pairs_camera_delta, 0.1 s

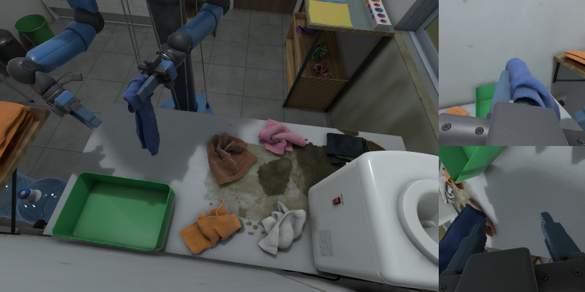R -442 -79 710, 57 63 52, -66 -2 75, 80. L -218 -139 546, -41 81 -42, -90 -29 32, 9. Base. Camera 1540, 2 -46 -89

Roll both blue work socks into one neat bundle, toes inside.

L: position x=+0 y=+0 z=+0 grip=-4 | base forward=+0 left=+0 turn_left=+0.0
